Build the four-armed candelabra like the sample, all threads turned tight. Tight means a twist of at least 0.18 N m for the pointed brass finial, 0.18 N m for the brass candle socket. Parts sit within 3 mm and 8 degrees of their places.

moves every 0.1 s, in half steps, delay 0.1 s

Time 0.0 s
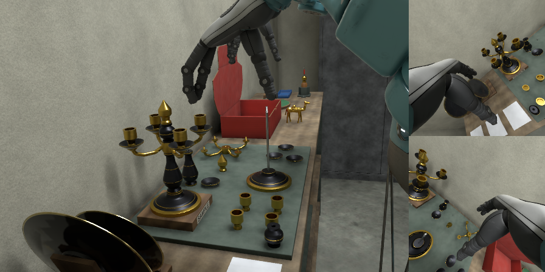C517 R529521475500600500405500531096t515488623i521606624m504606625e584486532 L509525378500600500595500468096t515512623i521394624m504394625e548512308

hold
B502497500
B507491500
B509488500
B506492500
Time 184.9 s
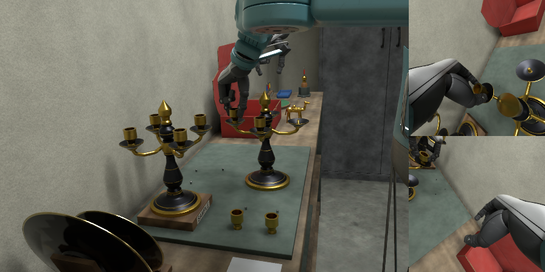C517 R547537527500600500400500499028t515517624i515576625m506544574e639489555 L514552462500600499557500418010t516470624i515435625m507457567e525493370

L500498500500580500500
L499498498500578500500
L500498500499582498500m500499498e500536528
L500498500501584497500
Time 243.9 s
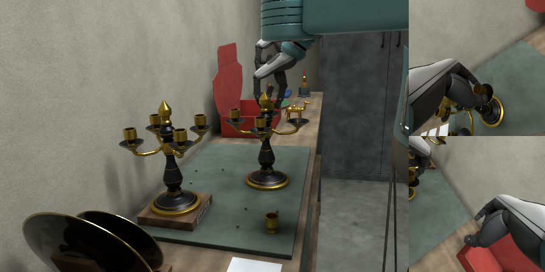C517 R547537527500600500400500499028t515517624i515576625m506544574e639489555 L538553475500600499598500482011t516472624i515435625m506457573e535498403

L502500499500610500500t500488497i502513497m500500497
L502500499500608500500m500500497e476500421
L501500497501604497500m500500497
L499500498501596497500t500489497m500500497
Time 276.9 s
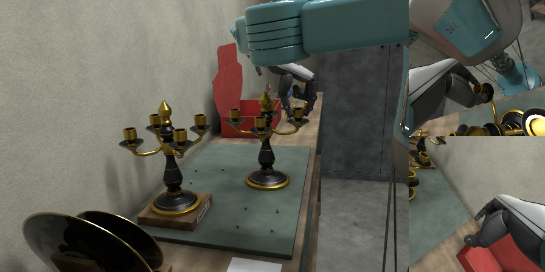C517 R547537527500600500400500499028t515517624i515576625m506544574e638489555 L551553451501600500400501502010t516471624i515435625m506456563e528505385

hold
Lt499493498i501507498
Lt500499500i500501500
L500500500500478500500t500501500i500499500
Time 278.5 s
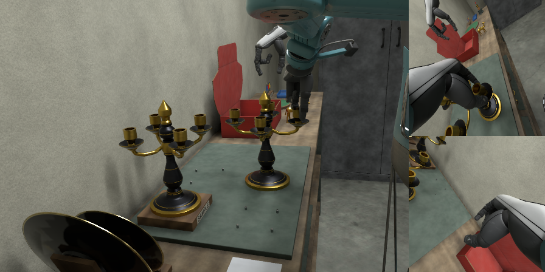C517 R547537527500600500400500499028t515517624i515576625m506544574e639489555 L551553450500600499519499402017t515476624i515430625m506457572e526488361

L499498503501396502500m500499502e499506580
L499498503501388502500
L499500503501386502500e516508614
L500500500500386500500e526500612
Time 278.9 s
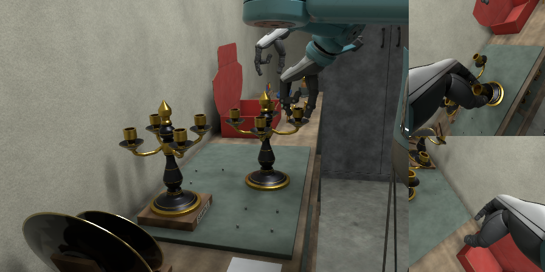C517 R547537527500600500400500499028t515517624i515576625m506544574e638489555 L551553451500600501587500451017t515476624i515430625m506457574e527492382

L500500500498386501500e538478610
L500500500498384501500e539488596
L500500500498384501500
L502500499500400500500e525520553
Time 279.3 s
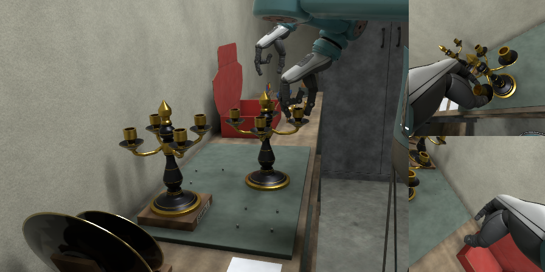C517 R547537527500600500400500499028t515517624i515576625m506544574e638489555 L551552451500600501594500533017t515476624i515430625m506456574e534491401

L502500499500442500500
hold
hold
hold
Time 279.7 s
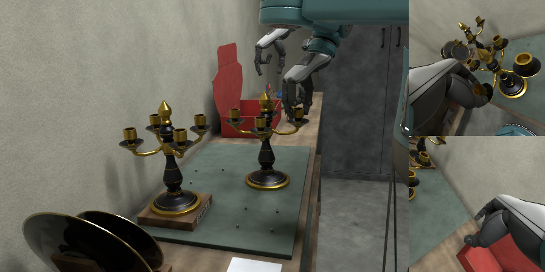C517 R547537527500600500400500499028t515517624i515576625m506544574e638489555 L551552451500600501583500556017t515476624i515430625m506456574e536492405

Lt500496500i500504500
L498502501500502500500t500495500i500505500
Lt500495500i500505500
L500500500500510500500t500500499i500505500
L500500500500548500500t500499500i500501500
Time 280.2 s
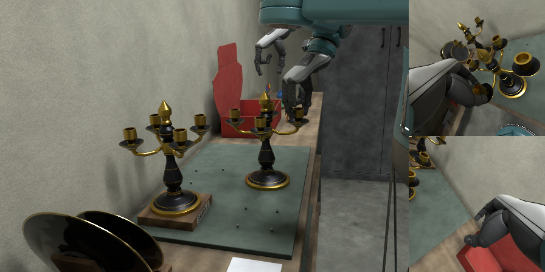C517 R547537527500600500400500499028t515517624i515576625m506544574e639489555 L551553451500600500584500554012t515472625i515434626m506456574e536492405

L500500500500588500500t501494498i501506498m500500499e479486457
L500500500500608500500t501488498i502511497m500500497e467492431
L499500498500612500500t500486496i502513496
L499500498500612500500m500500497
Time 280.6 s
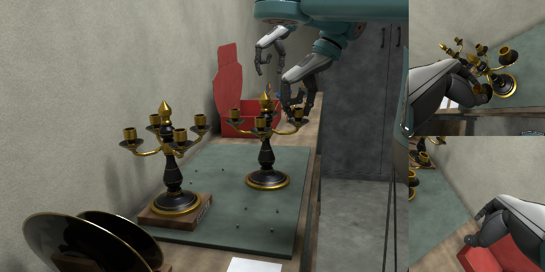C517 R547537527500600500400500499028t515517624i515576625m506544574e639489555 L551553451500600500600500494011t516471624i515435625m506456572e530490392

L500500500500612500500m500500497e474484392
L500500500500614500500m500500497
L499498498500612500500m500500497
L499500498499606498500e498490411
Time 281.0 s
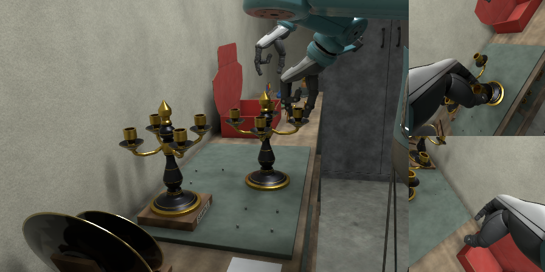C517 R547537527500600500400500499028t515517624i515576625m506544574e639489555 L551553451500600500571500429010t516471624i515435625m506456569e526488375

L500500500499598498500t499488497i502513496m500500497
L500500500501588497500
L498498501501576497500m500500497
L498498501500570500500
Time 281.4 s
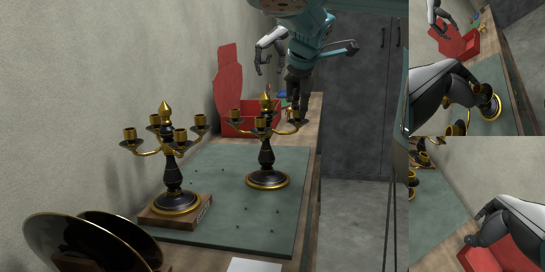C517 R547537527500600500400500499028t515517624i515576625m506544574e639489556 L551553451500600500499500400010t515470624i515435625m507456565e527484361

L498498501500570500500e494538500
L498498501500576500500m500499499e489584504
L498498501502584499500e492600523
L498500501500594500500
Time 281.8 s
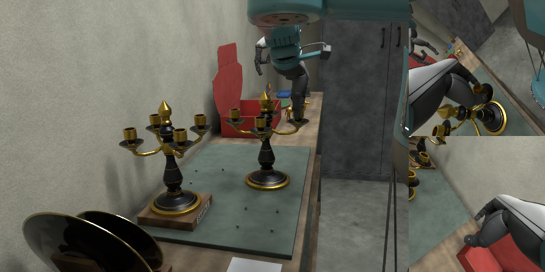C517 R547537527500600500400500499028t515517624i515576625m506544574e639489555 L551553451500600499448499415010t516471624i515435625m507456563e525498363

L500500500500604500500
L500498500500612500500
L500498500500614500500
L501498502501586502500e514498580
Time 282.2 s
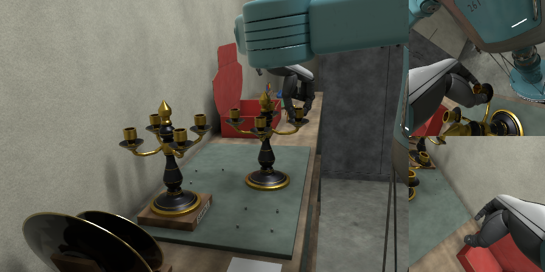C517 R547537527500600500400500499028t515517624i515576625m506544574e638489555 L551553451501600500403501474010t516471624i515435625m507455563e527505380

L501498502501542502500
hold
hold
hold
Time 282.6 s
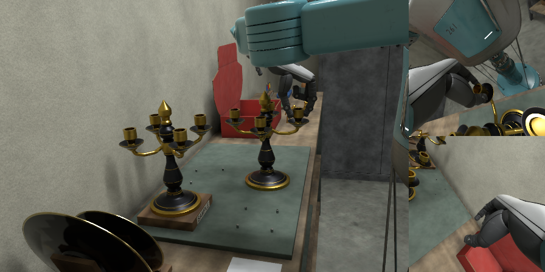C517 R547537527500600500400500499028t515517624i515576625m506544574e638489555 L551553451501600501400501503011t516471624i515435625m507455563e528505385

hold
Lt499491498i501509498
L500500500498492501500t500497499i501503499
L501500502498452501500t500501500i500499500
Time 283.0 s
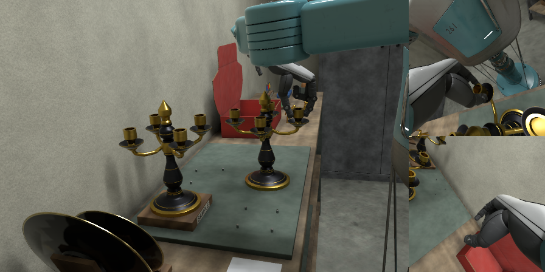C517 R547537527500600500400500499028t515517624i515576625m506544574e639489555 L551553451500600500400500500011t516471624i515435625m507455563e528505385

L500500500500410500500t500501500i500499500e485494418
L499500498500390500500t500501500i500498500
L499500498500390500500t500502500i500498500
L500500500502398499500i500498500e499460430
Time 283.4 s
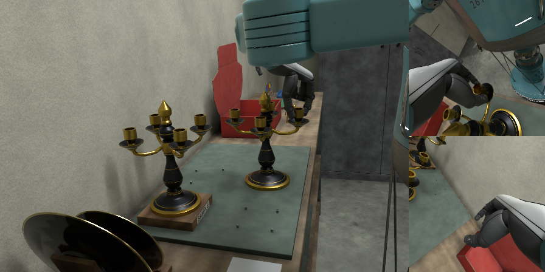C517 R547537527500600500400500499028t515517624i515576625m506544574e639489555 L551553451499600499425499434015t516474624i516432625m507455563e525502367

L500500500502408499500
L500498500500416500500t500502500m500501504e504440466
L502498499500422500500t500501500m500500506
L502500499499426498500m500500506e504460500
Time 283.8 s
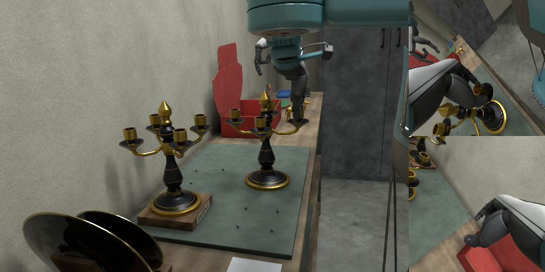C517 R547537527500600500400500499028t515517624i515576625m506544574e639489555 L551553451499600499471499404017t516475624i515431625m507456565e526493360

L500502500501424497500m500500506
L498500501500416500500m500501504
L499498503503408501500m500501504
L499498503503398501500m500500502e499510571
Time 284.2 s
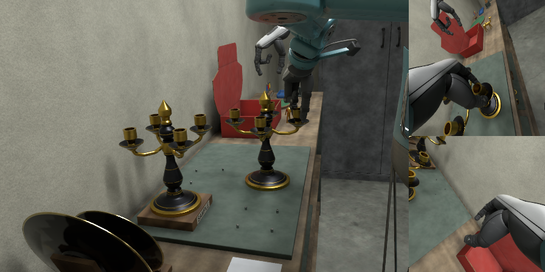C517 R547537527500600500400500499028t515517624i515576625m506544574e638489555 L551553451500600499529499404017t516476624i515431625m507457572e526489362

L499498503500390500500
L501500502500386500500e514506615
L501502502500386500500
L500500500498386501500e535480613
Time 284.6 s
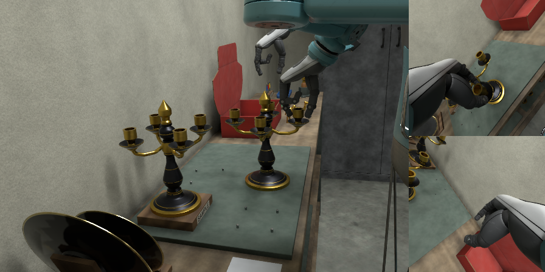C517 R547537527500600500400500499028t515517624i515576625m506544574e638489555 L551553451501600501593500463017t516476624i515431625m507456574e528492386

L500500500498384501500e540476603
L500498500498384501500
L502500499498388501500e529524564
L499502498498424501500
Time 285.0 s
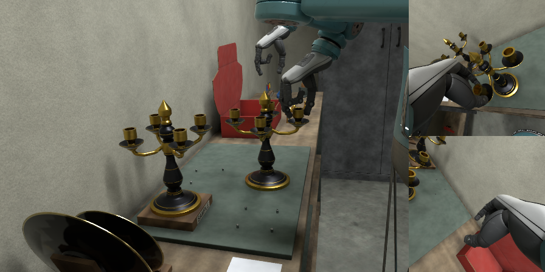C517 R547537527500600500400500499028t515517624i515576625m506544574e638489555 L551553451500600500590500544017t516476624i515431625m507456574e535492403

L500500500
L500500500500494500500
hold
hold
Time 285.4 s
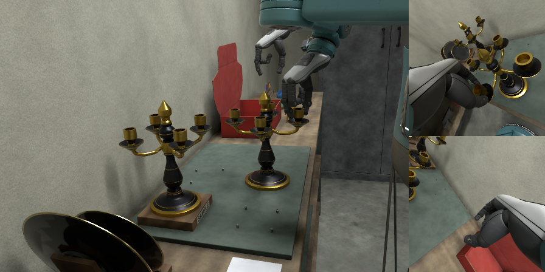C517 R547537527500600500400500499028t515517624i515576625m506544574e638489555 L551553451500600500583500556017t516476624i515431625m507456574e536493405

L501500502500502500500t500498500i500501500
Lt500495500i500504500
L500500500500502500500
L500500500500510500500t500495500i500504500
L500500500500548500500t500499500i500501500
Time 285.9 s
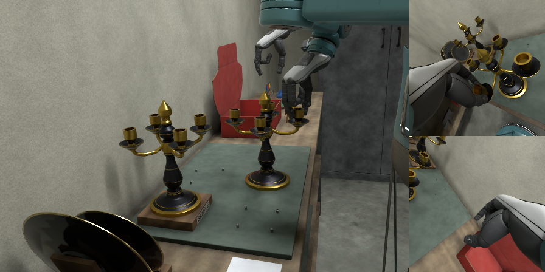C517 R547537527500600500400500499028t515517624i515576625m506544574e639489555 L551553451500600500584500555013t516472625i516434625m507456574e536492405

L500500500502588499500t500494498i501505498m500500499
L499500498502608499500t500490497i501510497m500500497e466492429
L499500498500612500500t500487496i502513496
L499500498500612500500m500500497
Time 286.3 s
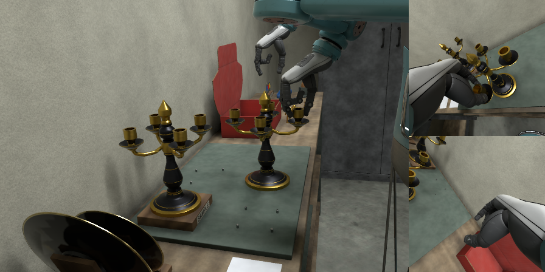C517 R547537527500600500400500499028t515517624i515576625m506544574e639489555 L551553451500600501600500494010t517471624i516435625m507456572e530490392

L499500498500614500500m500500497e476482393
L499500498500614500500i501511497m500500497
L499500498500612500500m500500497
L497500499499606498500e497488409
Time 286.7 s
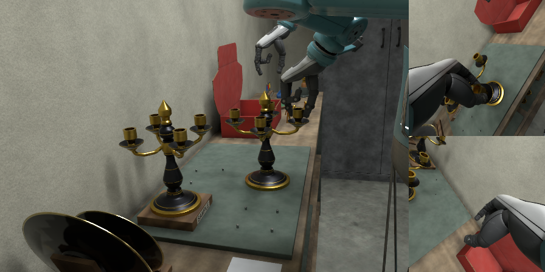C517 R547537527500600500400500499028t515517624i515576625m506544574e639488555 L551553451500600500571500429010t517470624i516435625m507456569e527487376

L497500497499598498500t498489497m500500497
L497500499501588497500
L496500500501576497500m500500497
L494498500501570497500
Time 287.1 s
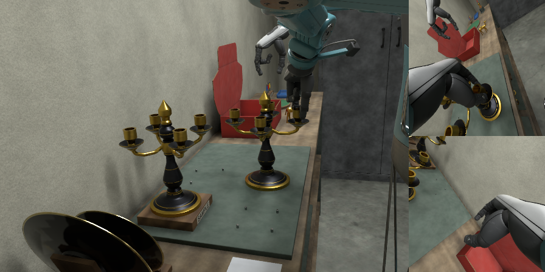C517 R547537527500600500400500499028t515517624i515576625m506544574e639488555 L552553451500600499498499400009t516470624i515435625m507456565e527483361

L494500502500570500500e492540497
L495500504500574500500m500499499e488590507
L496498501501580497500e491606521
L496498501499592496500
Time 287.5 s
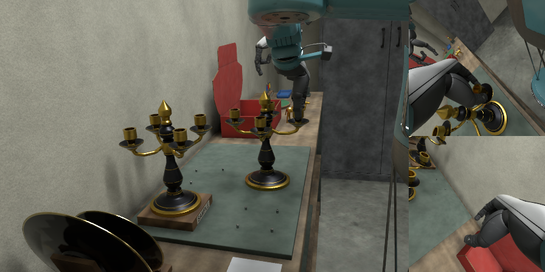C517 R547537527500600500400500499028t515517624i515576625m506544574e639489555 L551553451499600500448499415010t517470624i516435625m507456563e525498363

L497500503499604498500
L497500503499610498500
L499498503499612498500
L500498504499586498500e515500582
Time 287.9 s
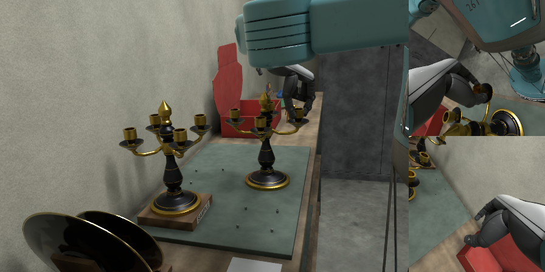C517 R547537527500600500400500499028t515517624i515576625m506544574e638489555 L551553451500600500403500474010t517470624i515435625m507455563e527505380

L500498504499540498500
L501498504498510501500
hold
Ri500499500 Lt497490497
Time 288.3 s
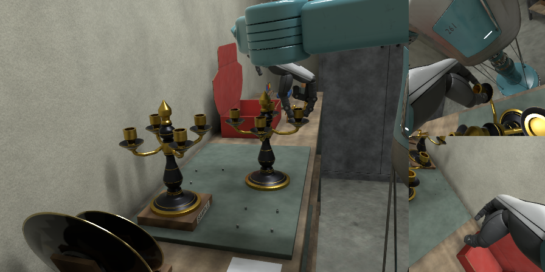C517 R547537527500600500400500499028t515517624i515576625m506544574e638489555 L551553451500600500400500503010t517470624i516435625m507455563e528504385

R498502490500498500500t500501500 Lt499495499i501506499
R496504472500492500500 Lt500501500i500499500
R493504464500482500500 L501498502499498498500
R492504469500472500500 Lt500501500i500498500
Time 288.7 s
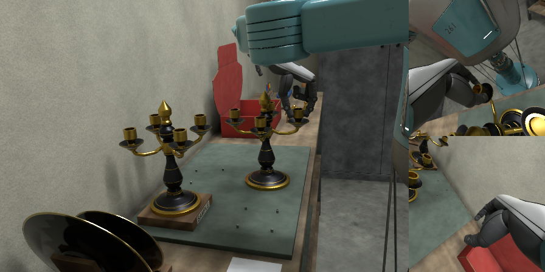C517 R547537524500600500400500497027t515518624i515576625m506544574e637489555 L551553451499600500400499503011t518471624i516434625m507455563e528504385

R494502474500464500500 L501498502500496500500t499502500i500498500
R496502474500460500500 Lt499503500i500497500
R496502474500460500500 L500494489500496500500t499511500i500492500m500501505
R494502474498462501500 L497486471499494498500t499509500m500501506
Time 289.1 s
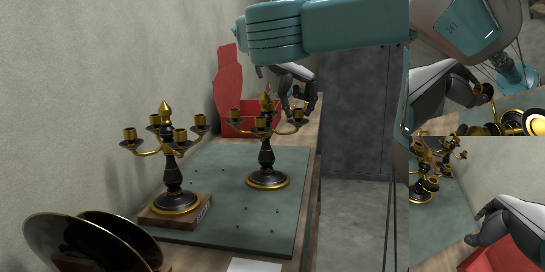C517 R545538517500600501405501469027t515518624i515575625m506544574e633488555 L551552451499600500400499501017t517474624i516430625m507455563e527504384

R494504472498462501500 L492482456500484500500t499506500m500500506
R494502472500460500500 L486484452500472500500t499502500m499500506
R496502474500460500500e474492495 L476494454500464500500t499501500m499500505
R496502474500462500500 L470502456499462498500
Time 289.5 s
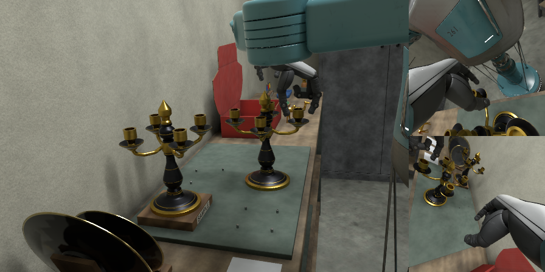C517 R544538512500600500418500443027t515518624i515575625m506544574e628488554 L549549442499600500401499486027t516482624i516424625m506456571e525503370

R494504474500462500500 L466506457499462498500m500500502e501498425
R494504474500460500500 L465508458500460500500e504496428
R494502474500460500500 L465508458500460500500
R496504474500462500500 L466506457500462500500
